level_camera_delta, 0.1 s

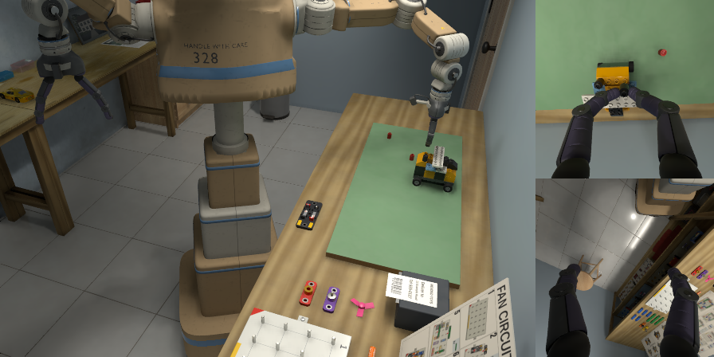R -433 457 910, 0 100 0, 99 0 16, 126, tips 0 -74 146, 0 74 147. L 528 729 1283, -1 100 -1, 36 1 93, 10, tips 0 13 146, 0 -14 146. Base. Camera 892, 0 57 82, 100 0 0

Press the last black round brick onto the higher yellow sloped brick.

R500500500 L500500500500500500490t500487495i500519492 B500500500
